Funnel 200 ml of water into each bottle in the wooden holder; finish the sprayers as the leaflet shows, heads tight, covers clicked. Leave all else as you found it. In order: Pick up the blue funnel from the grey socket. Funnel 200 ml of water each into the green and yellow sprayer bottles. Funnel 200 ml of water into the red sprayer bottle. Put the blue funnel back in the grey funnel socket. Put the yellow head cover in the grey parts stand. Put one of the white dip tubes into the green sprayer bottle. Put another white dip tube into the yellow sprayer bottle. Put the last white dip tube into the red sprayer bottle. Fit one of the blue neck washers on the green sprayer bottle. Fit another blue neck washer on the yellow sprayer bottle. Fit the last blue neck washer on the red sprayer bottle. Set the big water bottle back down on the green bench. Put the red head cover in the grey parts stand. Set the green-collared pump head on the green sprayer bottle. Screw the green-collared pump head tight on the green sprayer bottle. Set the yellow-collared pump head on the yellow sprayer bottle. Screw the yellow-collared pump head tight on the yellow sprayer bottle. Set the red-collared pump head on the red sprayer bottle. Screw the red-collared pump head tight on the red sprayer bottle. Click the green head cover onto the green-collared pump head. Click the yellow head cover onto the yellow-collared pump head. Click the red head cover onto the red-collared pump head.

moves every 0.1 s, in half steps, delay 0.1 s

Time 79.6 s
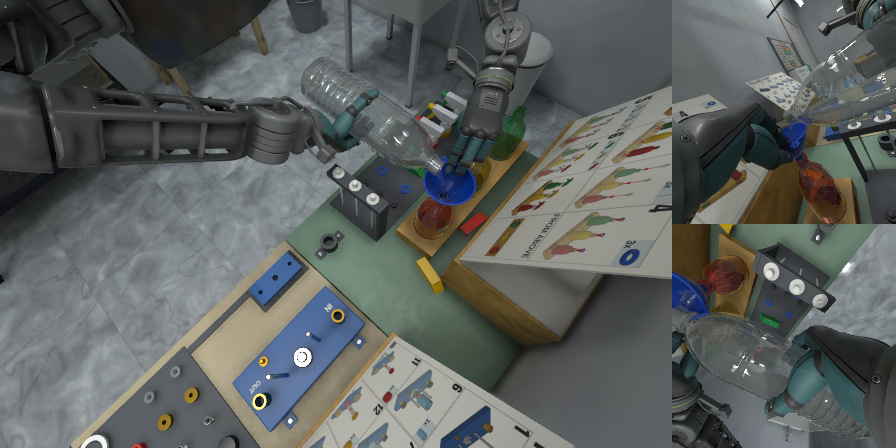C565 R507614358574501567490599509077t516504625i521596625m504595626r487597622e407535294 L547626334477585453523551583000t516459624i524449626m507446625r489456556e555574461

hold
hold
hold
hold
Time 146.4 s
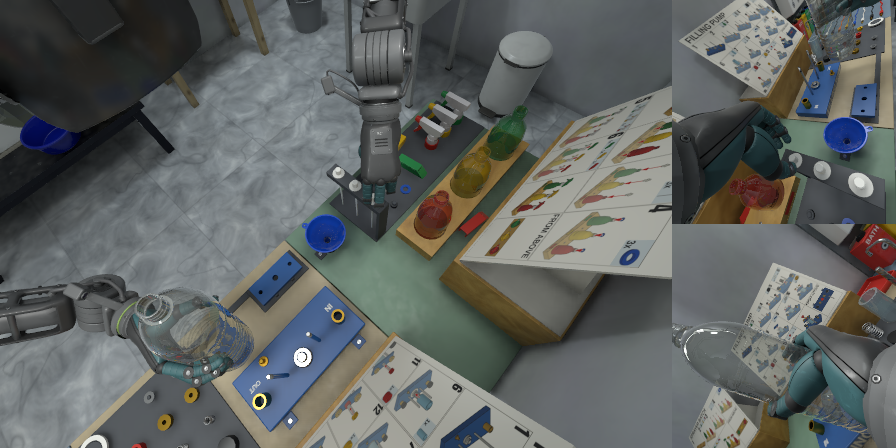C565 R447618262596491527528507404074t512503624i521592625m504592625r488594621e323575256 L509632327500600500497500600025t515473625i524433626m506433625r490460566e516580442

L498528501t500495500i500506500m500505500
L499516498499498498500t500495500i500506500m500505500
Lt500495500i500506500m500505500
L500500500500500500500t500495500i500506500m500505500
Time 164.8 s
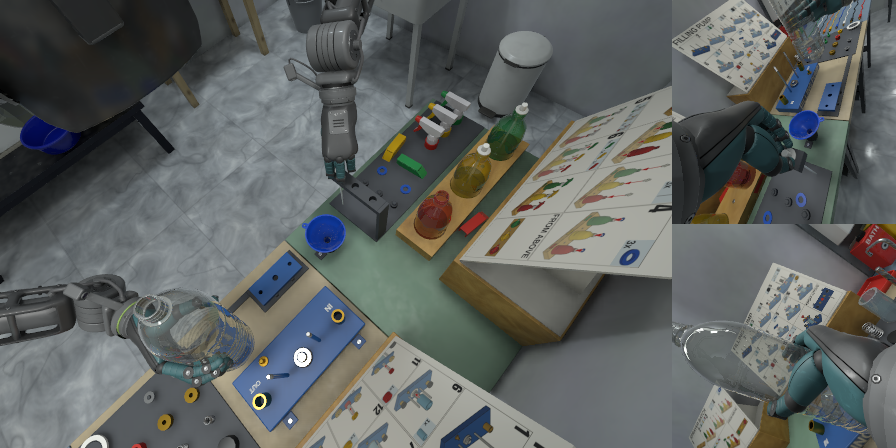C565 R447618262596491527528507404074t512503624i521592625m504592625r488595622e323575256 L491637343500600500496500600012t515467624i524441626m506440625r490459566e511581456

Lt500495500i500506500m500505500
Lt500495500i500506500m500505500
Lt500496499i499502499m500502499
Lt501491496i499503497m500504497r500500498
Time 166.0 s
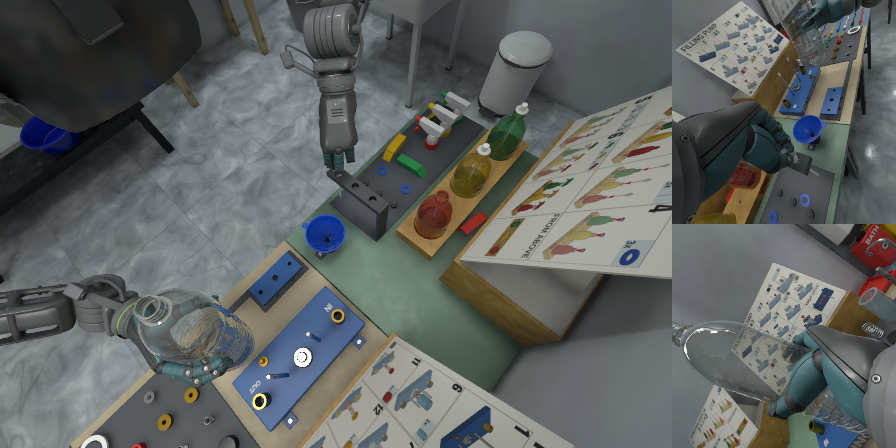C565 R447618262596491527528507404074t512503624i521592625m504592625r488595622e323575256 L492628343500600500495500600002t516463624i523448625m507443625r490459560e511578457

L499390498r500499497e510466492
L502390499
L508392499
L535416497500498500500r500499499
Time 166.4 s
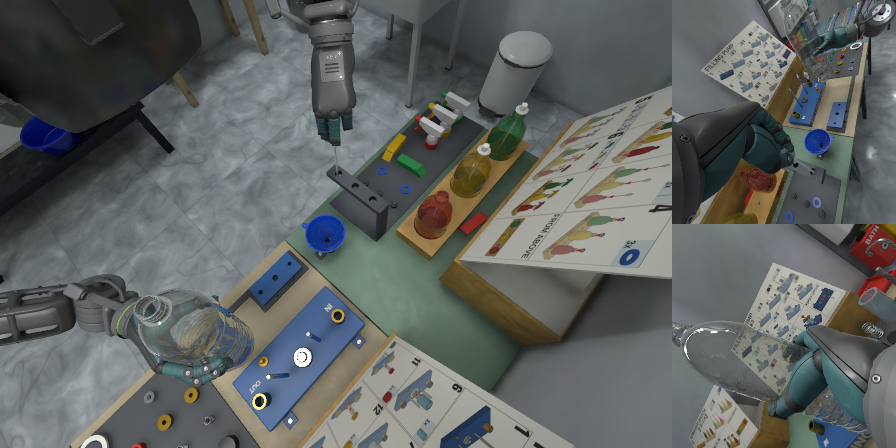C565 R447618262596491527528507404074t512503624i521592625m504592625r488595622e323575256 L492603343500600499495501600002t516463624i523448625m507443625r490458557e513570454

L565446496500494500500
L591482496500492500500
L604506495500490500500
L610520495500490500500
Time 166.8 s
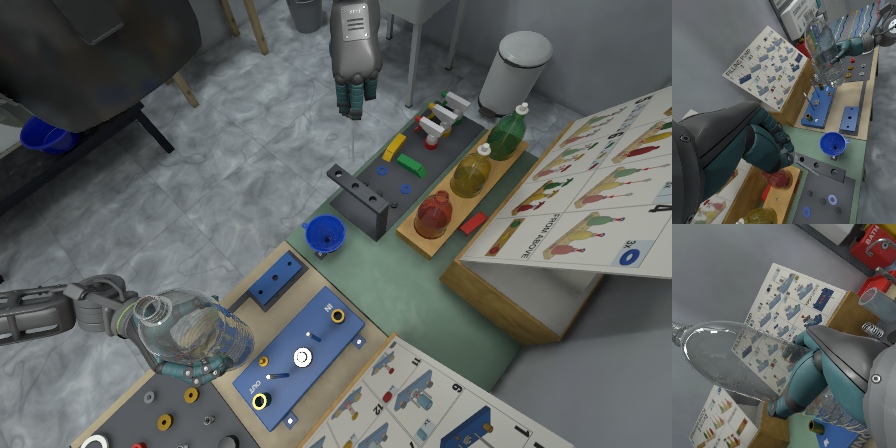C565 R447618262596491527528507404074t512503624i521592625m504592625r488595622e323575256 L506594343500600499492501600002t516463624i523448625m507443625r490458556e513570454

L610522495500490500500
L609524493502490499500
L608524491502490499500
L607526488499490498500i499504499r500499500e509506475
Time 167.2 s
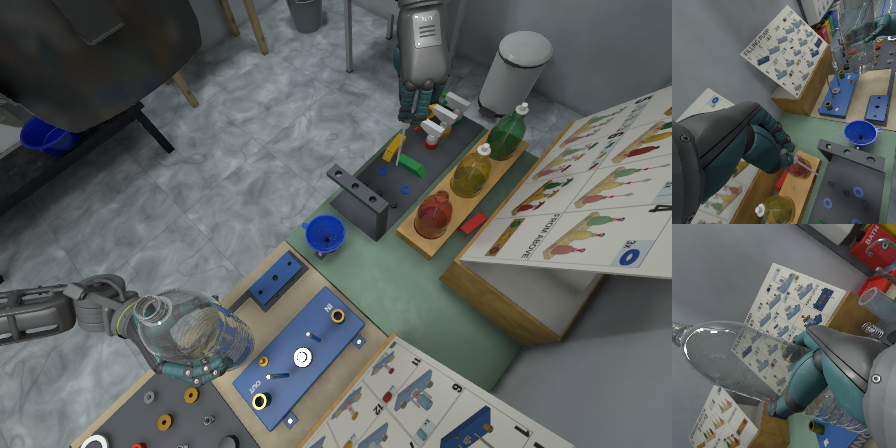C565 R447618262596491527528507404074t512503624i521592625m504592625r488595622e323575256 L528598342499600500485500599002t516463624i523448625m507443625r490458556e514572451

L607530481499490498500e512506465
L601534473499488498500
L598540465499488498500
L593548463499488498500
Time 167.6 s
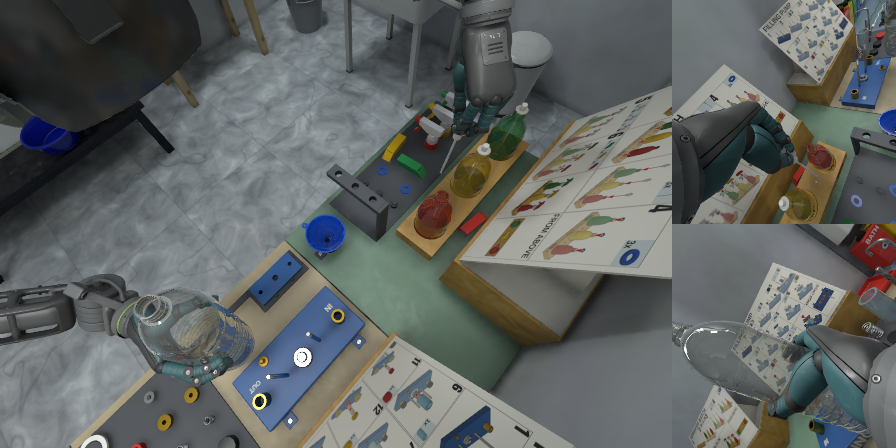C565 R447618262596491527528507404074t512503624i521592625m504592625r488595622e323575256 L550604337499600500477500597002t516463624i523448625m507443625r490457556e517574443

L589554469497488497500
L578562490493486492500
L566568515491486488500
L553572535489486487500
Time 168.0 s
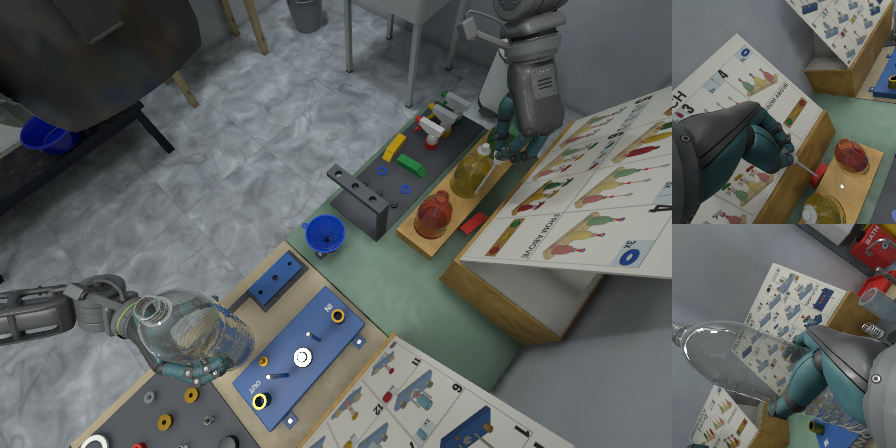C565 R447618262596491527528507404074t512503624i521592625m504592625r488595622e323575256 L567616333502600497469503595002t516463624i523448625m507443625r490457556e517579437

L542570541486488486500
L529560534489492489500e489512537
L514548518e494506517
L506526504
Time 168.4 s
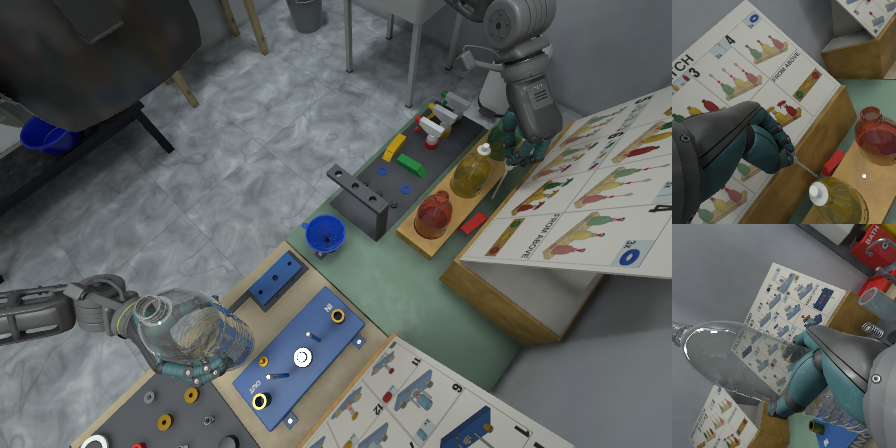C565 R447618262596491527528507404074t512503624i521592625m504592625r488595622e323575256 L575628340509599491463512592002t516463624i523448625m507443625r490457556e515582443

L502510499
L499500498499500498500
L500500500t499488496i500503499m499509496
hold
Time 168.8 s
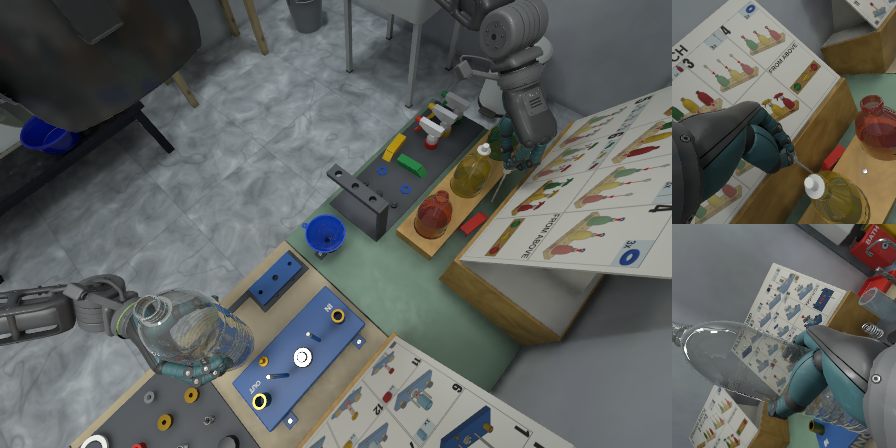C565 R447618262596491527528507404074t512503624i521592625m504592625r488595622e323575256 L575632340510599490463513592002t516463624i523448625m507443625r490457556e515582444

hold
L501504497496500500500
L501512497490500497500
L502520499490500497500
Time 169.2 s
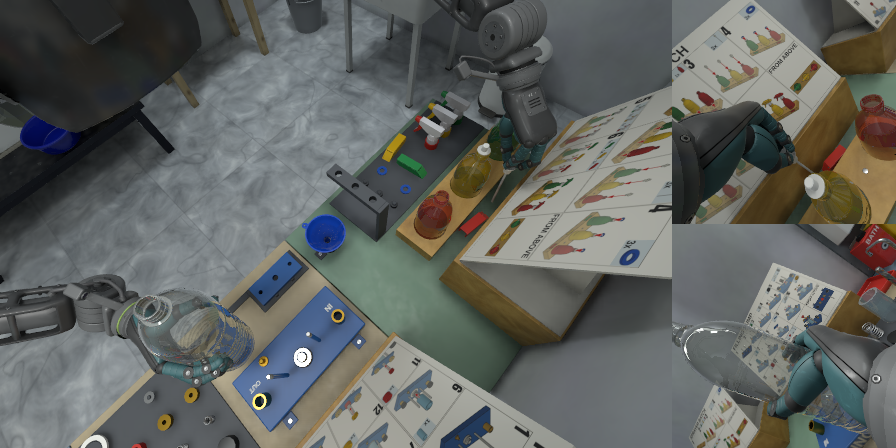C565 R447618262596491527528507404074t512503624i521592625m504592625r488595622e323575256 L576632340511599488463515592002t516462624i524448625m506443625r490457556e515583445

L500526500492500497500
L501526497
L496526495
L488516485
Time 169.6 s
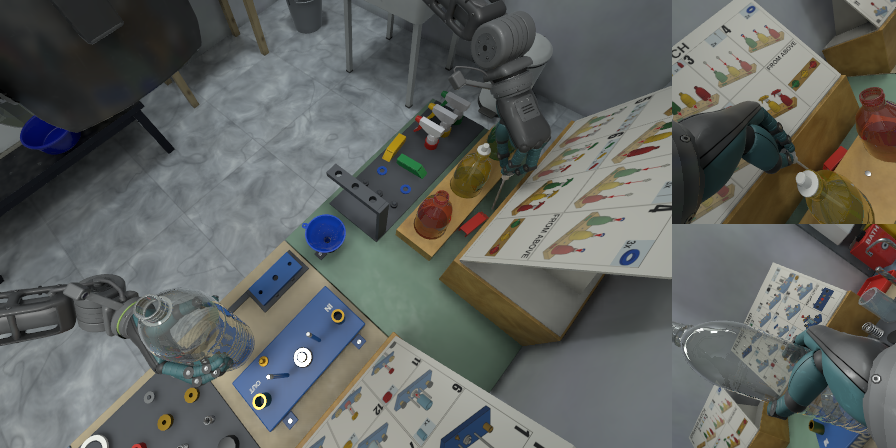C565 R447618262596491527528507404074t512503624i521592625m504592625r488595622e323575256 L576637340513598483463520591002t516462624i524448625m506443625r490457556e514585445

L478508477
L472500468501500502500
L470498467
L469498465501500502500
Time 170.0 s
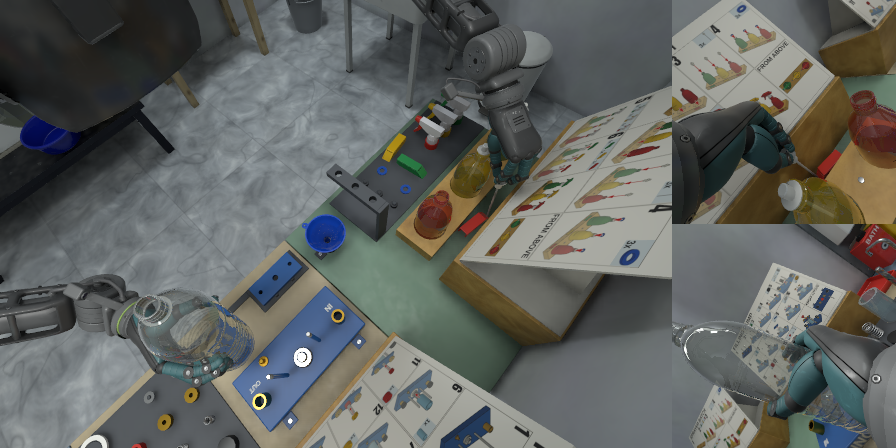C565 R447618262596491527528507404074t512503624i521592625m504592625r488595622e323575256 L571639335512598484463520591001t516462624i524448625m506443625r490457556e514586443

L470500467
L470500467
L470500467
L467500466503500501500
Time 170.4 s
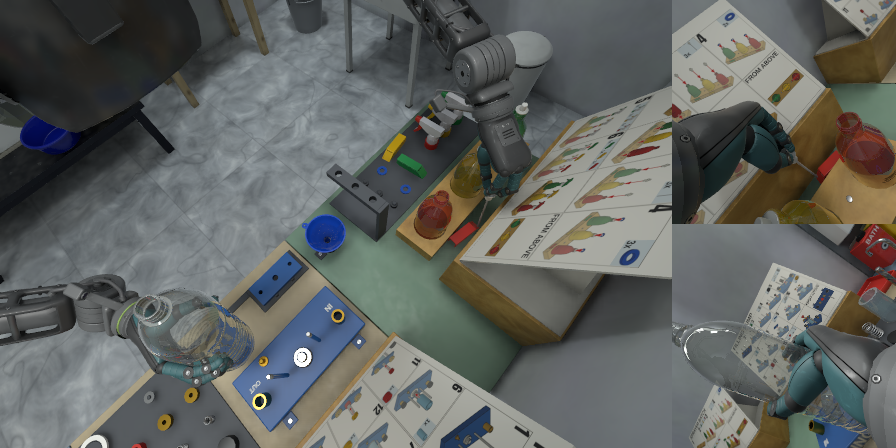C565 R447618262596491527528507404074t512503624i521592625m504592625r488595622e323575256 L565639328511598484463519591001t516462624i524448625m506443625r490457556e515587440

L470500467e505500481
L469498465501500502500
L471498466501500502500
L470498469503500503500
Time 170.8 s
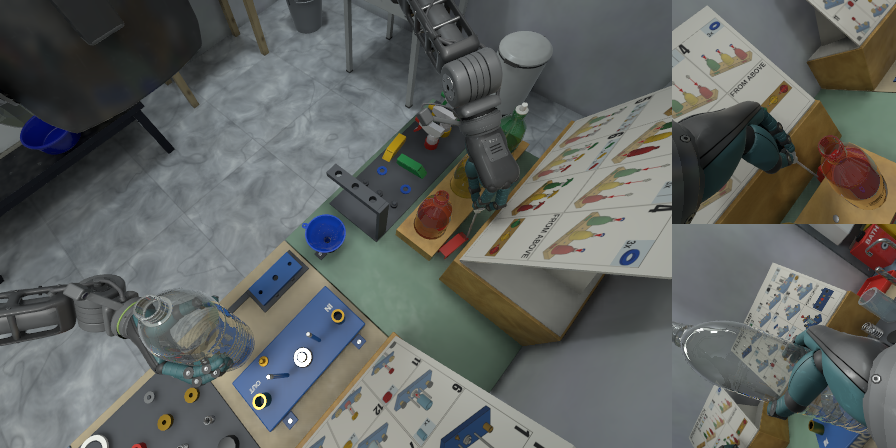C565 R447618262596491527528507404074t512503624i521592625m504592625r488595622e323575256 L558639321510598485463518591001t516462624i524448625m506443625r490457556e516588435

L474498472i499501499m499510495
L484498483
hold
hold
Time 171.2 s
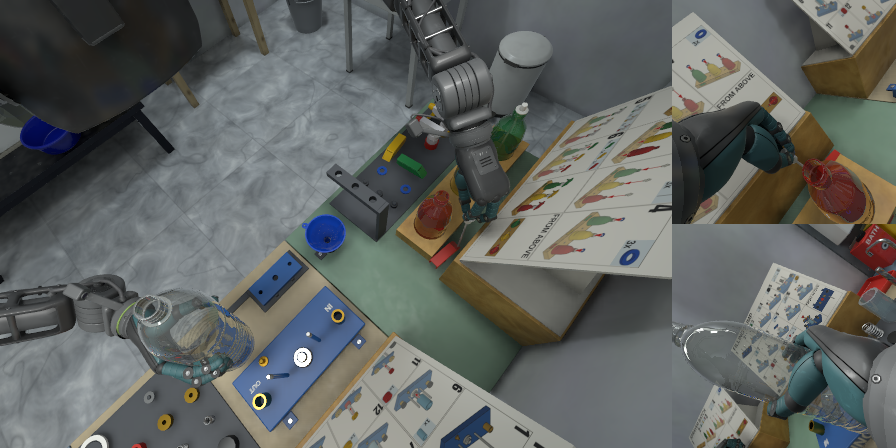C565 R447618262596491527528507404074t512503624i521592625m504592625r488595622e323575256 L554638317509599487462516591001t516462624i524448625m505444625r490457556e516589432

hold
L492500490501502502500
L482502481501502504500
L474500472502502506500
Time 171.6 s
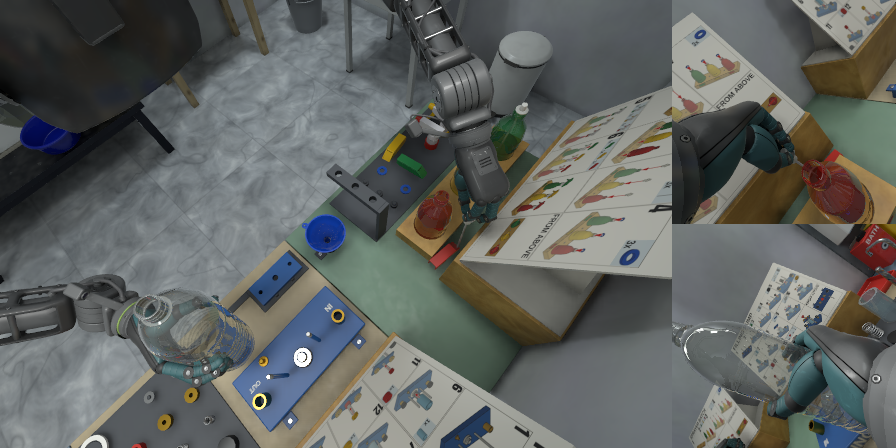C565 R447618262596491527528507404074t512503624i521592625m504592625r488595622e323575256 L553638316509599487463515592001t516462624i524448625m505444625r490457556e516589431

L473498470504500505500
L472498468504500505500
L472498468503500503500t498489496i499503499m501509495
L474498472503500503500
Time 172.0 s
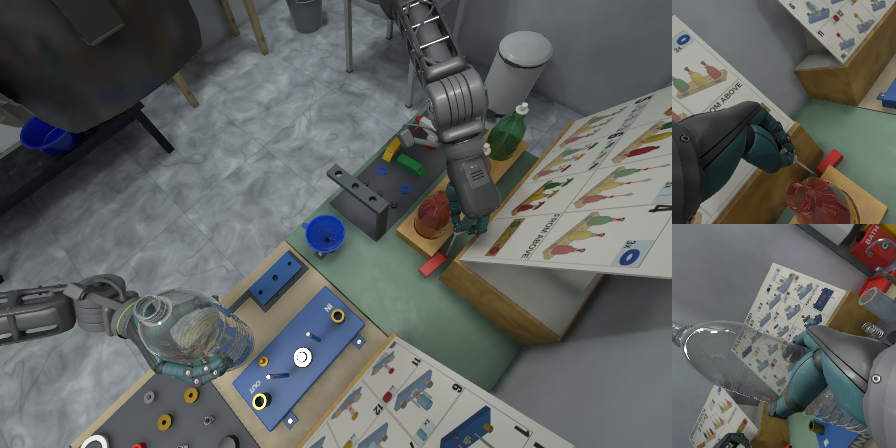C565 R447618262596491527528507404074t512503624i521592625m504592625r488595622e323575256 L547639310505599489463512592001t516462624i524448625m505444625r490457556e516590425

L477498475503500503500
L485500484
hold
hold
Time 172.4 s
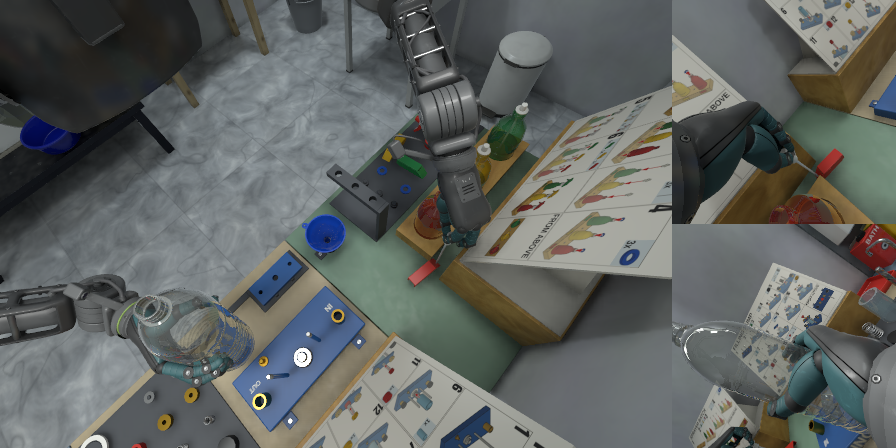C565 R447618262596491527528507404074t512503624i521592625m504592625r488595622e323575256 L543638306503600491463510592002t515462624i524448625m506443625r490457556e516591422

hold
L489500489
L478500477503500501500e501494480
L468500469
